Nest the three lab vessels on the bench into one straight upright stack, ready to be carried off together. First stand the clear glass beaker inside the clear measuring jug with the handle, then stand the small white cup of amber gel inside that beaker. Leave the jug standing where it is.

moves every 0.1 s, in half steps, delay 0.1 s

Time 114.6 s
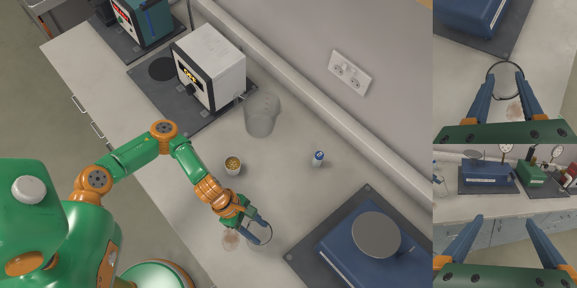C561 R472700213584550523533486407080e396714193 L517743316554581477460500408038e455704368

L507430595500466500500
L508432597500464500500
L508432597501464498500
L508434599501464498500
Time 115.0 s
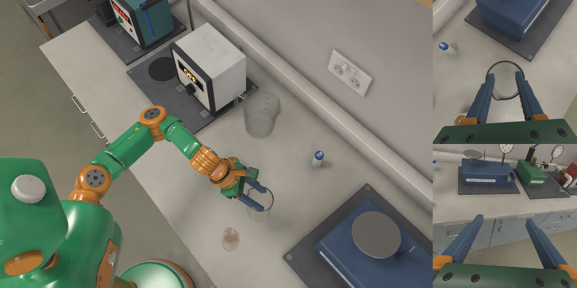C561 R472700214584550523533486407080e396714193 L519729335557581490483500401038e450697374

L506440603501462498500
L507448607500462500500
L507456612500462500500
L507468614503462499500
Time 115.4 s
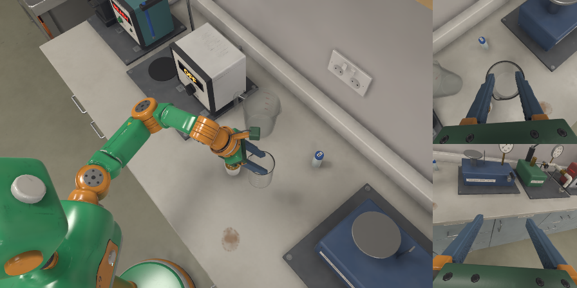C561 R472700213584550523533486407080e396714193 L521717357558581504509499400038e447691377

L506478615503462499500
L505486617503462499500
L505492617501462498500
L506496615501464498500
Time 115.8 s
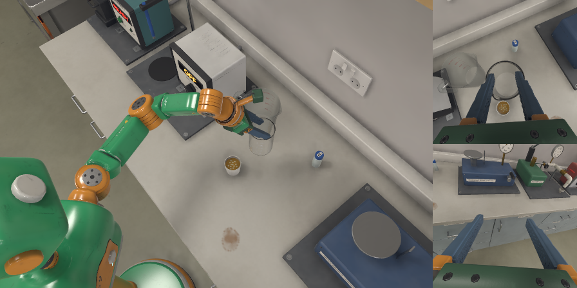C561 R472700214584550523533486407080e396714193 L522713381555581520534500406038e446689378

L505498607502466501500
L503498584502474501500
L502498558503482499500
L499498532503490497500
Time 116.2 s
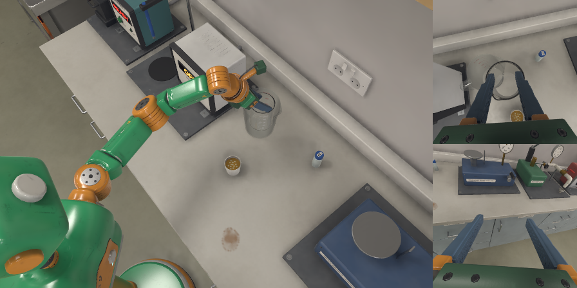C561 R472700214584550523533486407080e396714193 L523713401549582530553499415038e449688376

L498498510
L497498501503498499500
hold
hold
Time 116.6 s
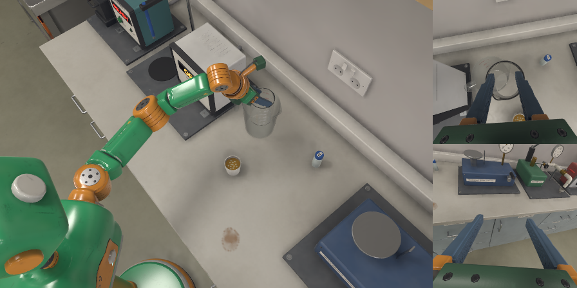C561 R472700214584550522533486407080e396714193 L523713403549581532556500417038e449688376

L504496525500494500500
L508496552500490500500
L509508567500488500500
L510526570501486498500
